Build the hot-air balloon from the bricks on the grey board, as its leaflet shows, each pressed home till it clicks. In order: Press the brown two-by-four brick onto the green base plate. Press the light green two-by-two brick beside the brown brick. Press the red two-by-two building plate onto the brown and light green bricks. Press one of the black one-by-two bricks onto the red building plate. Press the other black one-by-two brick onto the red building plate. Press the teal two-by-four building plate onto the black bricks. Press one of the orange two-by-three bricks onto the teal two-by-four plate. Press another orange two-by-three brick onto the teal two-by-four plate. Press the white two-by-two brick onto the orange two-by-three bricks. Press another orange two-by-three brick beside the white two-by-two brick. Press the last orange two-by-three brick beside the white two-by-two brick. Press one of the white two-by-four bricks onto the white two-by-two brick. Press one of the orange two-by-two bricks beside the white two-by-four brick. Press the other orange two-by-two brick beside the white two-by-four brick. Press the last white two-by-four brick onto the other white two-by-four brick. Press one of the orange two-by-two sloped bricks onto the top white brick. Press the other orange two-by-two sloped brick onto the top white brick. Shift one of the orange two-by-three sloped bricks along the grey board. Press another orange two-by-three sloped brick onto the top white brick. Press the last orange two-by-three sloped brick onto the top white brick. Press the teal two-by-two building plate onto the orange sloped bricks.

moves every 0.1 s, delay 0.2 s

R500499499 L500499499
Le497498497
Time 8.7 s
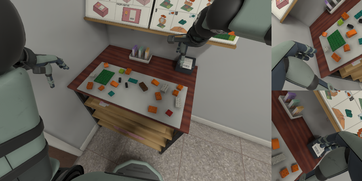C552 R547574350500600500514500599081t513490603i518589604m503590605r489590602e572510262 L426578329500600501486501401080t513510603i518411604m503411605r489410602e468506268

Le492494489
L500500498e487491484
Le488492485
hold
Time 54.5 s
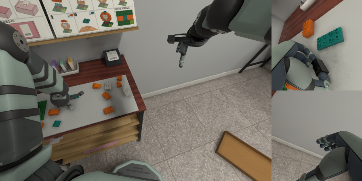C552 R547573350500600500514500599081t513490603i518589604m503590605r489590602e572510262 L404644335500600500577500436016t514480591i514439592m505463562r492466556e433530300

Lt500494497i501509496
hold
Lt501490497i502510497m500500497r500500498
L500497499t501489497i502512496r500500498
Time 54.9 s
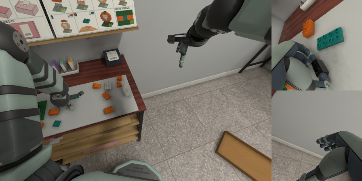C552 R547573350500600500514500599081t513490603i518589604m503590605r489590602e572510262 L404644335500600500577500437016t514482590i514442591m505463560r492466553e433530300

L496487499501497501500t501488496i502513495m500500497r500500498
L489477498501493501500t501487496i502514495m500500497r500500498
L474471497501484501500r500500498
L460472496500475500500m500500498r500500498
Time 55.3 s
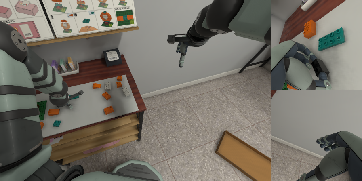C552 R547573350500600500514500599081t513490603i518589604m503590605r489590602e572510262 L402640335500600500579500439016t514481591i514442591m505463557r492466551e433526298

L453476496500471500500
L452481496500470500500t501486495m500499498r500499498
L452489496501470501500
L453497495501470501500
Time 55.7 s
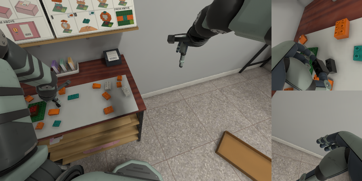C552 R547573350500600500514500599081t513490603i518589604m503590605r489590602e572510262 L386630334500600500595500470016t514481591i514442592m505463554r492466549e429523294

L453503495500470500500
L455507495500471500500r500499499
L467513496500479501500
L481516497500488501500
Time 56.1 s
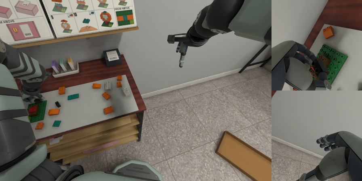C552 R547573350500600500514500599081t513490603i518589604m503590605r489590602e572510262 L365629332500600500599500514016t514481591i514442592m505462553r492465547e421533298

L493511498500495500500
hold
hold
L501498499501500501500
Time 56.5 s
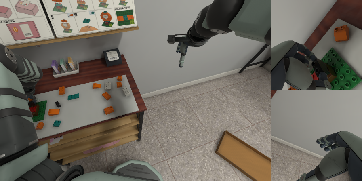C552 R547573350500600500514500599081t513490603i518589604m503590605r489590602e573510262 L358635331500600500595500531016t514481591i514442592m505462553r492464547e418539301

hold
L501499500500500500500
hold
hold
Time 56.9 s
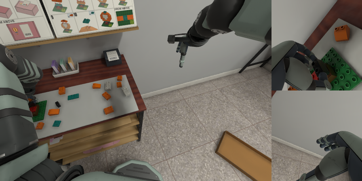C552 R547573350500600500514500599081t513490603i518589604m503590605r489590602e572510262 L357635331499600501595501531016t514481591i514442592m505462553r492464547e418539301

hold
hold
hold
L501498499
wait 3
L501500498
L501502497501501499500
L500503497
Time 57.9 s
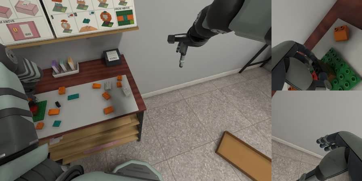C552 R547573350500600500514500599081t513490603i518589604m503590605r489590602e572510262 L358635331499600500595500531016t514481591i514442592m505462553r492464547e418539301

L500502497501501499500
L501501497501500499500
hold
L501500498
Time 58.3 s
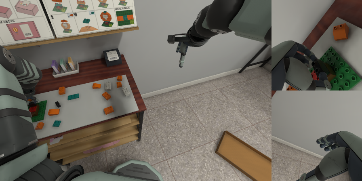C552 R547573350500600500514500599081t513490603i518589604m503590605r489590602e572510262 L358636331501600502596499529016t514481591i514442592m505462553r492464547e417539300

hold
L501502498
L501504498
L501505498
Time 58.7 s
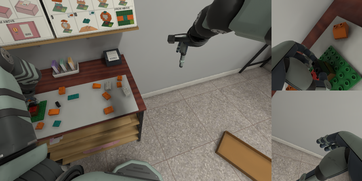C552 R547573350500600500514500599081t513490603i518589604m503590605r489590602e572510262 L358636330501600502595498530016t514481591i514442592m505462553r492464547e417539300

L501506499
L501507499t500487495i503514493
L502508498
hold
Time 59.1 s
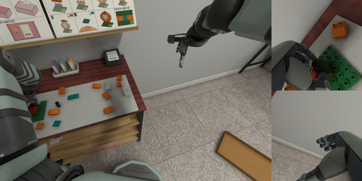C552 R547573350500600500514500599081t513490603i518589604m503590605r489590602e572510262 L357638331501600502595499530016t514481591i514442592m505462553r492464547e416541301

hold
hold
L501503499t500493498i501507498
L501499499t501500500i500501500
L501498499t500501500i500499500
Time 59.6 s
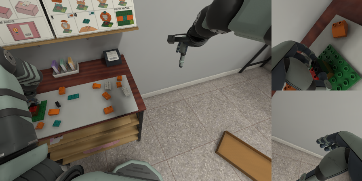C552 R547573350500600500514500599081t513490603i518589604m503590605r489590602e572510263 L357638331501600502595499530017t515481590i515442591m505462553r492464547e416541301

hold
L501497499t500502500i500499500
L501493499i500499500
L502483499500502500500t499505500i499496500
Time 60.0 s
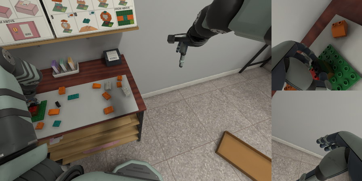C552 R547573350500600500514500599081t513490603i518589604m503590605r489590602e572510262 L358638330501600502595498530018t515482590i515440591m505462553r492464547e417540300

L505474500500505500500
L513470501500514500500t499502500i499496500m500501503r500501503
L521474502500522500500m500501506r500501504
L525485503500526501500i499499500m500502506r500500505
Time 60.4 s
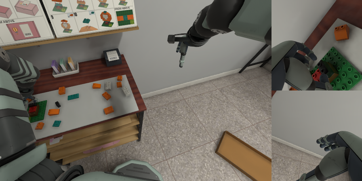C552 R547573350500600500514500599081t513490603i518589604m503590605r489590602e573510262 L359630331502600502597498524025t514487590i514437591m505462553r492464547e419532296

L526497504500528500500m500500505r500501505
L525505504499528500500m500500504r500501504
L525508503499528500500r500501503
L526509504500528500500r500500502
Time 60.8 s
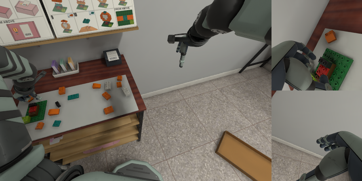C552 R547573350500600500514500599081t513490603i518589604m503590605r489590602e572510262 L369626333502600501599499486024t514486591i513435591m505464560r492466553e422524292

L526510503500528500500m500500501
L526511503500528500500
L525512503500527500500
L521510503500522500500
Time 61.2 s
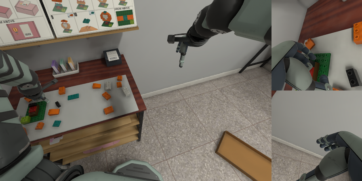C552 R547573350500600500514500599081t513490603i518589604m503590605r489590602e572510262 L380630334501600500585499447024t514486591i513435591m505464562r492466555e422522290

L515507501500516500500
L508504500
hold
L501499499500501499500
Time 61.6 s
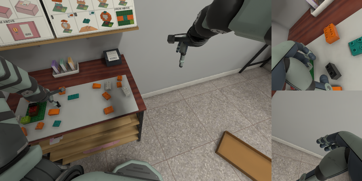C552 R547573350500600500514500599081t513490603i518589604m503590605r489590602e572510262 L388634336500600499566500425024t514486591i513435591m505464562r492466555e420523289

hold
L500499499500500500500
hold
L501499499
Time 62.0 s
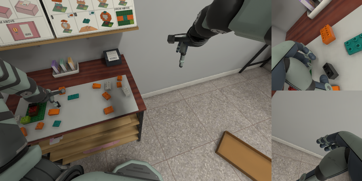C552 R547573350500600500514500599081t513490603i518589604m503590605r489590602e572510262 L388634336501600499565499424024t514486591i513435591m505464562r492466555e419523289

hold
L501500499
L500505499
L500512498501501500500
L500516499
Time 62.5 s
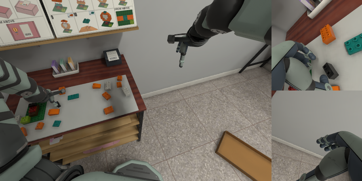C552 R547573350500600500514500599081t513490603i518589604m503590605r489590602e572510262 L388635336501600499565499424024t514486591i513435591m505464562r492466555e419524290

L500517499t500499500i500501500
L501514499t500495500i500505500
L501510499
Li500505500
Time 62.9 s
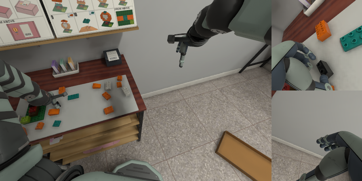C552 R547573350500600500514500599081t513490603i518589604m503590605r489590602e572510262 L388642336501600500565500424024t514486591i513436591m505464562r492466555e417529293

Li500505500
Lt500503500i500501500
Lt500499499i501503499m500500499r500500499
Lt500494498i501506497m500500497r500500497
